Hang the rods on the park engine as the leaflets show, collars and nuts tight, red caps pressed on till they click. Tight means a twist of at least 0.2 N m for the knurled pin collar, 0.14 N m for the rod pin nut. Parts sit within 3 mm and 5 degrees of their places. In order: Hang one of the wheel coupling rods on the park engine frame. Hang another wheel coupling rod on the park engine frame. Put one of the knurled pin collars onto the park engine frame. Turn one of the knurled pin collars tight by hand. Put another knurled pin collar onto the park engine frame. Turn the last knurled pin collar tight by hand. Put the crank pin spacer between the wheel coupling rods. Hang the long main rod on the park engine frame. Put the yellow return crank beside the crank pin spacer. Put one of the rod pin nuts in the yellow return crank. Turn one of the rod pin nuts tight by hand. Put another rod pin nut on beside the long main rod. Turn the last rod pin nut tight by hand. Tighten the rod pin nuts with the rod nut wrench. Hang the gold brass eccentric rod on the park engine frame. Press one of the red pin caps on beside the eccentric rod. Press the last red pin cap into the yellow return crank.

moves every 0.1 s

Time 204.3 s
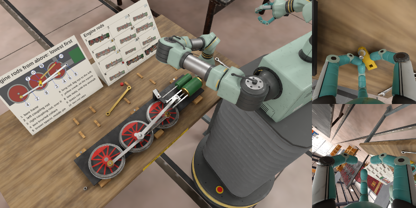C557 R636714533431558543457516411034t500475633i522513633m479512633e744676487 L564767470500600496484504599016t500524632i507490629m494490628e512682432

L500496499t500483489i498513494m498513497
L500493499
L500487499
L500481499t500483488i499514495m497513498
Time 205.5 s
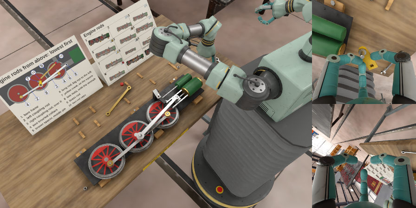C557 R636714533431557543457516411034t500475633i522513633m479512633e744676487 L560740465501600496491504599016t500525633i508492629m493491629e505662423

L470461464500514500500
L468466461500515500500
L466471458500516500500
L464476457501517500500
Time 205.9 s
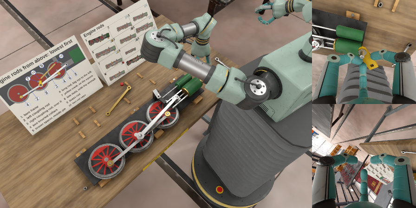C557 R636714533431557543457516411034t500475633i522513633m479512633e744676487 L550728454500600497506503600017t500525633i508492629m490491630e498653406

L462480455500517500500t500481485i501513495m498513497
L462484455500518500500
L461487454500518500500
L461490454500519500500
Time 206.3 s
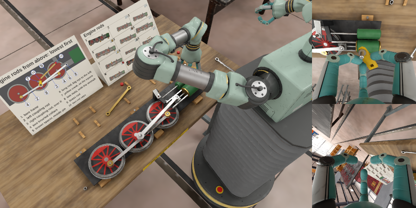C557 R636714533431557543457516411034t500475633i522513633m479512633e744676487 L536721438500600497528503596018t500525632i508492629m490491630e493651384

L461493454500519500500
L461496454501519500500
L461498454501518500500e503514430
L461500453500518500500
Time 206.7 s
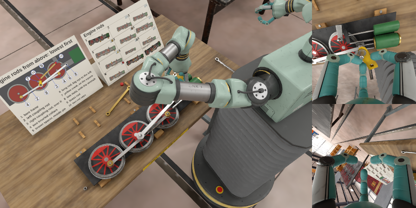C557 R636714533431557543457516411034t500475633i522513633m479512633e744676487 L523720423500600499547501588018t500525632i509492629m490491630e492654361

L462502454500519500500
L462504454500519501500
L462505454500519501500
L461507454500519501500
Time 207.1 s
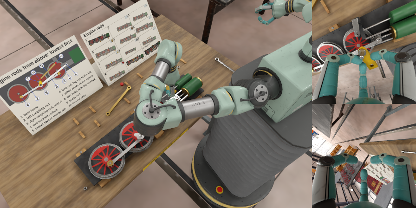C557 R636714533431557543457516411034t500475633i522513633m479512633e744676487 L510721408500600499565501576018t500525632i509492629m490491630e496664339

L461508454500519501500
L461510454500518501500
L462511454499518501500
L462513455499518501500
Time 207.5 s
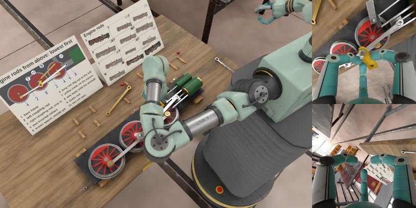C557 R636714533431558544457516411034t500475633i522513633m479512633e744676487 L497724393499600501579500561018t500525632i509492629m490491630e503678324

L462515455499518501500
L463518456500518501500
L465520458500516501500
L469522462499515501500
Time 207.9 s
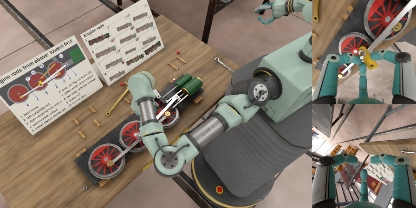C557 R636714533431558544457516411034t500475633i522513633m479512633e744676487 L485731379499600501590500544018t500525632i509492629m490491630e511685315

L476521471499511502500e512509488
L484519481499508501500
L492513490500504501500
hold
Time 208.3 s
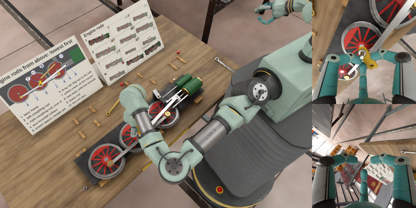C557 R636714533431558544457516411034t500475633i522513633m479512633e744676487 L479737372499600500594501534018t500525632i509492629m490491630e514688311

hold
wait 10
L501498500
hold
L502498500i501513496
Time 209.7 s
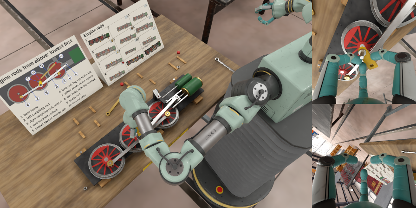C557 R636714533431558544457516411034t500475633i522513633m479512633e744676487 L478738372498600500594502534018t500525632i509492629m490491630e515688311

hold
hold
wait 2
L500499500499502501500
L500499501499503502500
